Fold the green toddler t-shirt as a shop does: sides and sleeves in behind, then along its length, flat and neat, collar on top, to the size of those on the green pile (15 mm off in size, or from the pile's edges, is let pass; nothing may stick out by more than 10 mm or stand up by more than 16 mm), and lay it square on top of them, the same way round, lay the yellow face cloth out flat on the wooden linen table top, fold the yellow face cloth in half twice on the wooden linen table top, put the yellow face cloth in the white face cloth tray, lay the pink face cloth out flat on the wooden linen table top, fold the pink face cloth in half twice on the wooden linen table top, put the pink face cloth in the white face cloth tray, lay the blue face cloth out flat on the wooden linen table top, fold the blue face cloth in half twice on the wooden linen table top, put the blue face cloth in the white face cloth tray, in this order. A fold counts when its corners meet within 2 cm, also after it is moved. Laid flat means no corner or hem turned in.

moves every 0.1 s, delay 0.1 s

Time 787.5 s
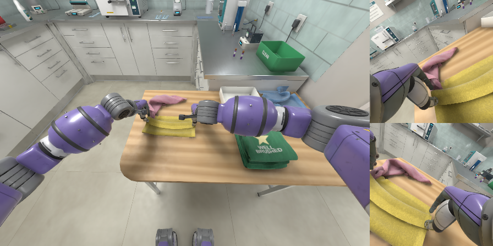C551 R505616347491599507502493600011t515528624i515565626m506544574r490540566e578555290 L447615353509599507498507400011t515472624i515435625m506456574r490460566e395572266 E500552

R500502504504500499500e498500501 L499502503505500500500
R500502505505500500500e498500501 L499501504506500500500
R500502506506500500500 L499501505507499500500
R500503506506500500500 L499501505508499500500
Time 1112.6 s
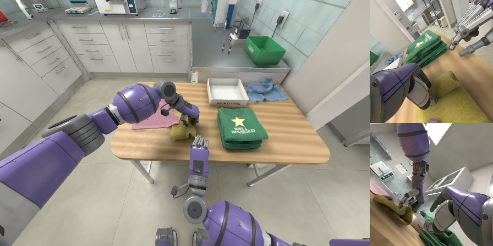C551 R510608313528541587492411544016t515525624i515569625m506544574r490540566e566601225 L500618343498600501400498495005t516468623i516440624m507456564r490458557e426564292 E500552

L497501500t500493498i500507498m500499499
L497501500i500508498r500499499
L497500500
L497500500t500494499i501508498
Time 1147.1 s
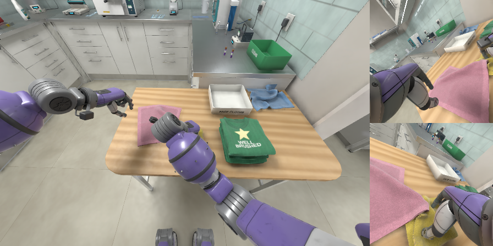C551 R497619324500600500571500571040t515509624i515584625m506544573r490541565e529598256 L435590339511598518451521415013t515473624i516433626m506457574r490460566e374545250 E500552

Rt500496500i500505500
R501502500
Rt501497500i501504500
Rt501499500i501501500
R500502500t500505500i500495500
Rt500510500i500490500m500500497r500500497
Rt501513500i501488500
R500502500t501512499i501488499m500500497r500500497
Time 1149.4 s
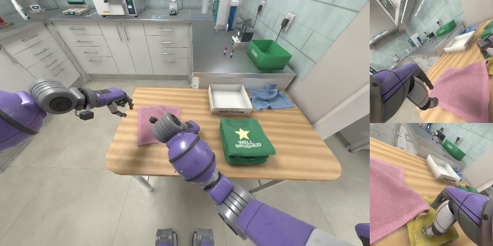C551 R497619324500600500571500571029t515517624i515578625m506544573r490540564e529598256 L435590339511598518451521415013t515473624i516433626m506457574r490460566e374545250 E500552

Rt500506499m500500497
Rt500502500i500497500m500500499r500500499
Rt499496500i499502500m500500503r500500503
Rt499493501i499505501m500500505r500500505
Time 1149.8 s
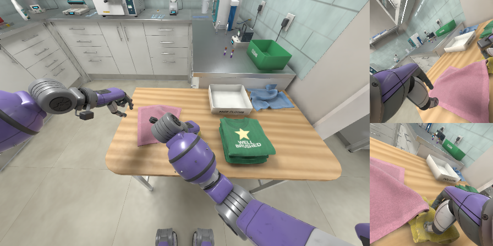C551 R497619324500600500571500571019t516524624i516572625m506544570r490540561e529598256 L435590339511598518451521415013t515473624i516433626m506457574r490460566e374545250 E500552

Rt499493501i499506501
R501502500t500494501i500506501
Rt500495500i500505500
Ri500505500
Rt500496500
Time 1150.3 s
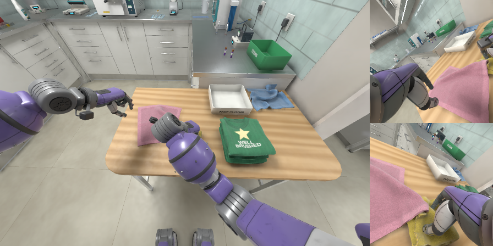C551 R497619324500600500571500571029t515516624i515577625m506544574r490540566e529598256 L435590339511598518451521415013t515473624i516433626m506457574r490460566e374545250 E500552

hold
Rt501500500i500502500
Rt500506500i500496500m500500499r500500499
Rt501511499i501491499m500500497r500500497
Rt501513498i501489498
R500503500t501512498i501489498m500500497r500500497
Ri500492499m500500497r500500497
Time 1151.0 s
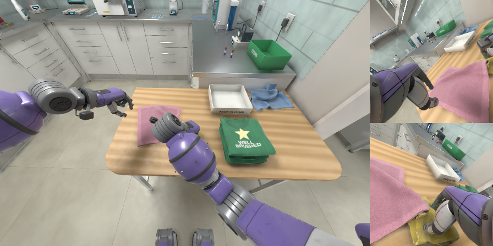C551 R497619324500600500571500571020t515523624i516571624m506544572r490540564e529598256 L435590339511598518451521415013t515473624i516433626m506457574r490460566e374545250 E500552

Rt500506499m500500497
Rt500506499i500494499m500500497r500500497
Ri501494499m500500497
Rm500500497r500501497
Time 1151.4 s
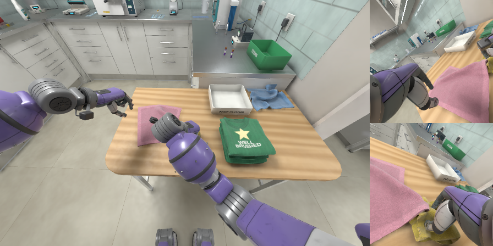C551 R497619324500600500571500571012t515528623i515567624m507544568r490540560e529598256 L435590339511598518451521415013t515473624i516433626m506457574r490460566e374545250 E500552

Rt501506499i501494499m500500497
Rt501507499i501493499m500500497r500501498
Ri501493499m500501498r500501498
R500503499t501507499i501493499
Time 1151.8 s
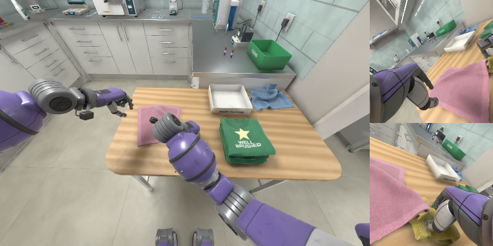C551 R497619324500600500571500571009t515530623i516565624m507544564r490541557e529598256 L435590339511598518451521415013t515473624i516433626m506457574r490460566e374545250 E500552

Ri501492499m500501499r499501499
Rt501507498i501492498
R500502500t500508498i501491498r500501500
hold
hold
Ri501491498
hold
Rt500508498
hold
hold
Rt501509498
Ri501491497
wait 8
R500499500500500500500
R501498500e505499505
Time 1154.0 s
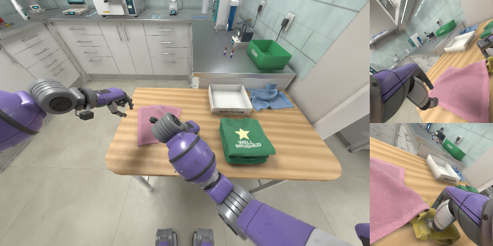C551 R497619324500600500571500571006t515532623i515563624m507545562r490543556e529598256 L435590339511598518451521415013t515473624i516433626m506457574r490460566e374545250 E500552

R501496500501500499500e506498507
R501494501501500498500e504497507
R500491502502500498500e499498503
R501490502502500498500e495499500
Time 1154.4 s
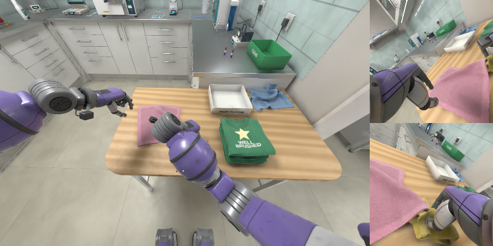C551 R498617324502600501571498571005t516533623i515562624m507545562r490543556e531597258 L435590339511598518451521415013t515473624i516433626m506457574r490460566e374545250 E500552

R501490502502500498500e493500498
R501490502502500498500e492500498
R500489502502500498500e493499499
R500489502502499498500e493499499
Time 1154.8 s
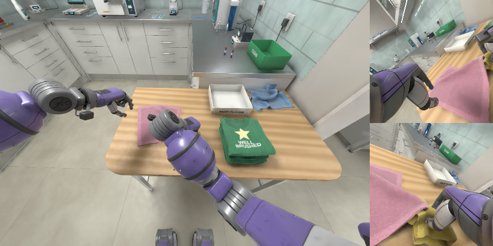C551 R498613325504600504571494571005t516533623i515562624m507545562r490543556e529597258 L435590339511598518451521415013t515473624i516433626m506457574r490460566e374545250 E500552

R501489503502499497500e494499499
R501490502502500497500e494499499
R500490502502500498500e495499500
R500492502502500499500e497499500
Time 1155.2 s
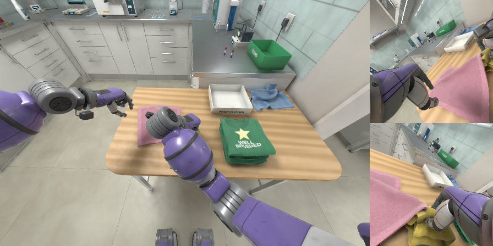C551 R499609326508599507570490571005t516533623i515562624m507545562r490543556e526596258 L435590339511598518451521415013t515473624i516433626m506457574r490460566e374545250 E500552

R500493502502500499500e498499500
R501494501i501491498e498499500
R500497500501500499500
R500499500
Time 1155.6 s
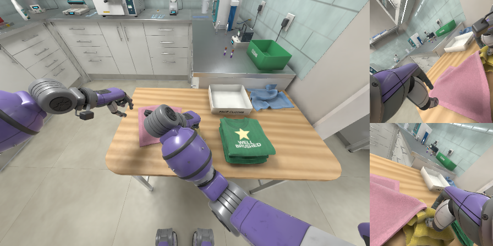C551 R499606327509599509570487571005t516533623i515562624m507545562r490543556e525596258 L435590339511598518451521415013t515473624i516433626m506457574r490460566e374545250 E500552

Rt500508498
hold
Ri502491498
Rt501509498
R500504499499500501500i502490497
R500508498498500502500i501490497e503502499
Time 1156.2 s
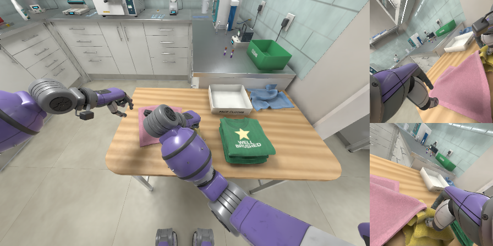C551 R499606327509599510570487571004t516534624i516561625m507545562r490543556e525596258 L435590339511598518451521415013t515473624i516433626m506457574r490460566e374545250 E500552

R500510497497500502500t500510497i501489497e505502499
R500510497497500502500e506501500
R500510497498500502500e506501499
R500510497498500502500e506502499
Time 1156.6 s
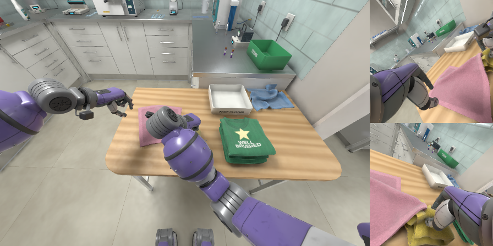C551 R499610326507600506570491571004t516533624i516560625m507545562r490543556e526597257 L435590339511598518451521415013t515473624i516433626m506457574r490460566e374545250 E500552

R500510497498500503500e506502500
R499510497497500503500e506501501
R499510498497500502500e505501501
R500510498498501502500t501511497e505501501
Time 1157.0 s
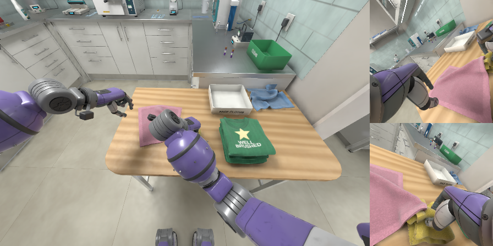C551 R498614325503600503570496571004t516533624i516560625m507545562r490543556e529597257 L435590339511598518451521415013t515473624i516433626m506457574r490460566e374545250 E500552

R500510498498500502500e506501500
R500509497498500503500e506500500
R500506498498500502500i502489497e505500501
Re503500502
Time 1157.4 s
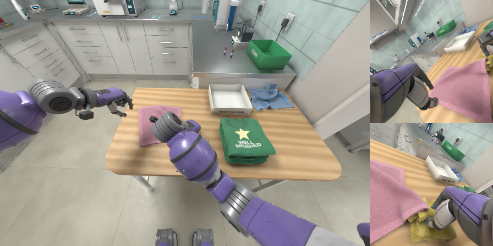C551 R498617324500600500571500571004t516533624i516560625m507545562r490543556e531597257 L435590339511598518451521415013t515473624i516433626m506457574r490460566e374545250 E500552

Ri501490497
hold
Rt500508498i501493498m500500502r500499502
Rt500502499i500499499m500499507r500499505
Rt499496500i499505500m500500507r500498509
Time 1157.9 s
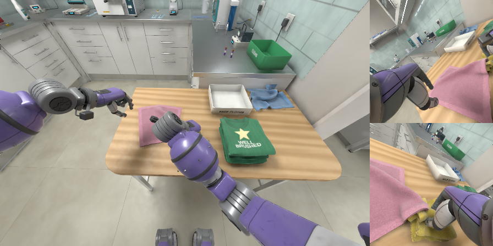C551 R498617323500600500571500571004t516533624i516560625m507545563r490543557e532597258 L435590339511598518451521415013t515473624i516433626m506457574r490460566e374545250 E500552

Rt499495500i499505500m500499509r500498507
Ri500504500r500499505
Rt500496500i500504500
Rt500494500i500506500r500500501
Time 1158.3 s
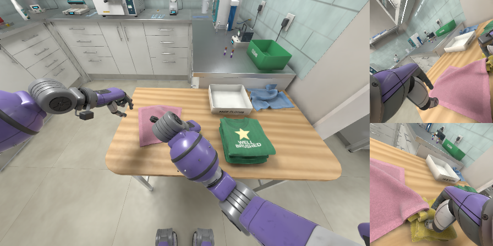C551 R498618323500600499571501571011t515528624i515566625m507543574r490541566e532597258 L435590339511598518451521415013t515473624i516433626m506457574r490460566e374545250 E500552

hold
Rt500496500
Rt500495500i499505500
Rt500495500
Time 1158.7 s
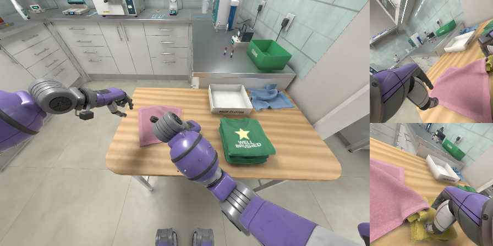C551 R498618323500600499571501571018t515524624i515570625m507543574r490540566e532597258 L435590339511598518451521415013t515473624i516433626m506457574r490460566e374545250 E500552

R500500500t500493500i499507500
Rt501494500
Rt501493500i500507500
Rt501494500
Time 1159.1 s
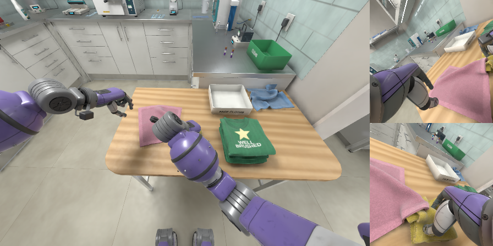C551 R498618323500600499571501571029t515516624i514578625m507543574r490540566e532597258 L435590339511598518451521415013t515473624i516433626m506457574r490460566e374545250 E500552

Rt500493500i501507500
R500499500
Rt500493500i501506500
Ri500504501
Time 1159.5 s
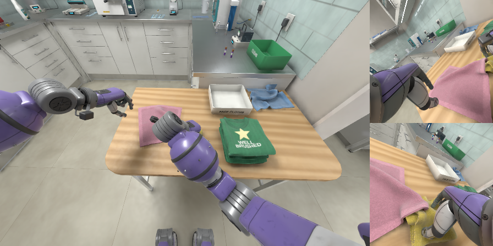C551 R498617323500600499571501571038t515510624i515584625m507543574r490540566e532597258 L435590339511598518451521415013t515473624i516433626m506457574r490460566e374545250 E500552

R500498500t500494500i500502500e496500497
R500497500t500500501i500499500e494500497
R499497500t500499500i500501500e495500498
R500498500e497500499
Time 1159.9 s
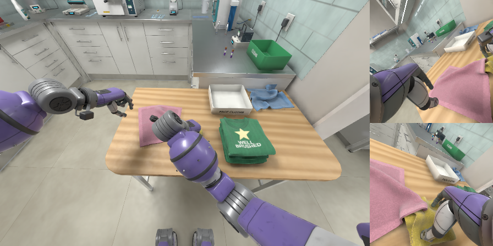C551 R498617323500600499571501571044t515506624i515586625m507543574r490540566e531597257 L435590339511598518451521415013t515473624i516433626m506457574r490460566e374545250 E500552

R500497500t500498500i500503500e497500499
R500498500t500497500i500503500e496500498
R500498500e496500498
R500497500t500496500i500504500e497500499
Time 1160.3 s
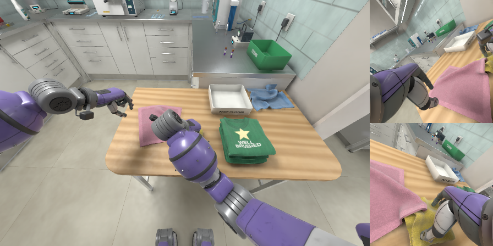C551 R498616323500600499571501571048t515503624i515590625m507543574r490540566e529597257 L435590339511598518451521415013t515473624i516433626m506457574r490460566e374545250 E500552

R500497500t500498500e497500499
R500497500t500495500i500506500e497500499
R500497500t500498500i500502500e497500499
R500497500t500494500i500505500e497500499
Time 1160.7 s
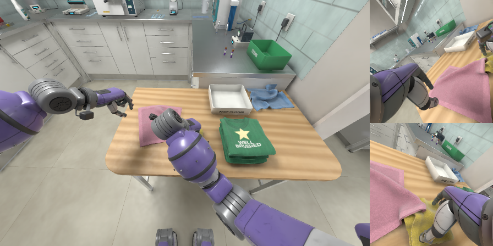C551 R498614323500600499570501571055t515499624i515595625m507543574r490540566e528597256 L435590339511598518451521415013t515473624i516433626m506457574r490460566e374545250 E500552

R500498500t500497500i500502500e497500499
R500498500t500494500i500506500e497500499
R500498500e497500499
R500498500
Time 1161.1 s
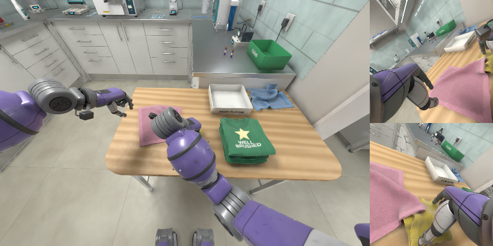C551 R498613323500600499571501571064t515493624i515600625m507543574r490540566e527597256 L435590339511598518451521415013t515473624i516433626m506457574r490460566e374545250 E500552

Rt500499500
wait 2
R500503501t500501500
R500505501t500502500i500499500e505500502
R501507500e508500503
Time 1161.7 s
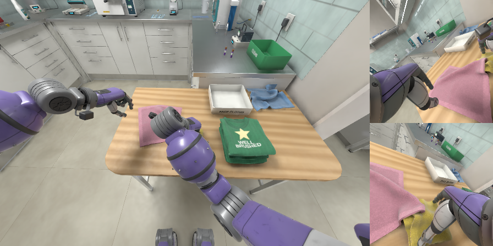C551 R498614324500600499570501571066t515491624i515602625m507543574r490540566e527597256 L435590339511598518451521415013t515473624i516433626m506457574r490460566e374545250 E500552

R501506500i500498500e509500503
R501506500501500500500e507500503
R500506501t500501500e507500503
R500507501e507500503
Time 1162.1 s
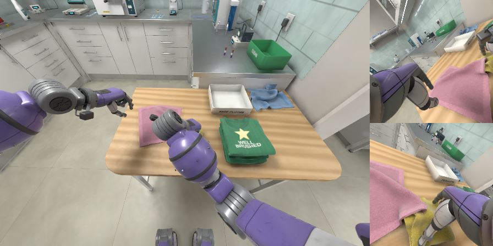C551 R498616324500600500571500571063t515493624i515600625m507543574r490540566e529598257 L435590339511598518451521415013t515473624i516433626m506457574r490460566e374545250 E500552

R500506500t500501501i500500501e506500503
R501505500500501500500t500501501e505500502
Rt500499499
Rt500499500
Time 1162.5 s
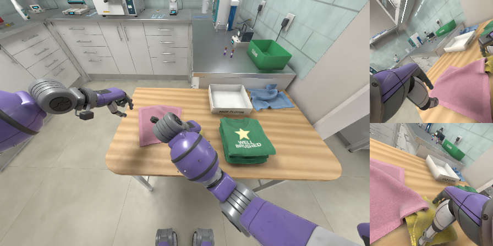C551 R498618324500600500571500571063t515494625i515600625m507543574r490540566e532598258 L435590339511598518451521415013t515473624i516433626m506457574r490460566e374545250 E500552

Rt500503501i500496501r500500499
Rt501510502i500491502m500500497r500500497
Rt501512503i500489502
R500501500m500500497r500500497
